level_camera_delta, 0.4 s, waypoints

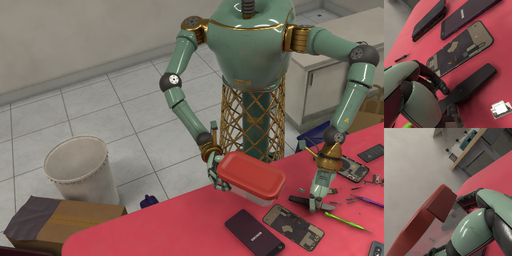R 41 716 632, 79 -13 -60, -60 0 -80, 73, tips 13 -2 105, 18 86 105, 3 81 106. L 252 817 591, 0 100 1, 41 -1 91, 9, tips 13 -24 91, 15 -54 92, 5 -38 53. Camera 1524, -7 65 76, 99 10 0

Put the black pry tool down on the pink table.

R501500500500501500484t503537497i499480503m502480498 L500506500500500500491t502481488i504519488m500500500
